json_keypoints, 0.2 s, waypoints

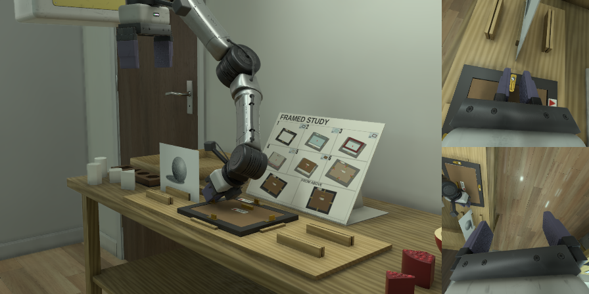R 506 -73 1150, 1 3 -100, 39 -92 -2, 94. L 318 221 801, -79 -7 -62, -8 100 0, 20. Base. Camera 1354 -549 1140, -78 60 -16, 61 79 0
{"right": {"points": [504.4, -76.4, 1269.8, 483.8, -20.7, 1150.9, 527.7, -125.9, 1148.7]}, "left": {"points": [412.3, 228.6, 875.0, 316.3, 240.6, 801.2, 319.7, 200.6, 801.2]}, "base": [0.0, 0.0, 0.000]}

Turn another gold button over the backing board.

{"right": {"points": [504.2, -76.2, 1269.8, 483.5, -20.5, 1151.0, 527.5, -125.7, 1148.7]}, "left": {"points": [412.3, 228.1, 882.5, 316.4, 240.5, 808.6, 319.6, 200.5, 808.7]}, "base": [-0.1, -0.2, 0.000]}
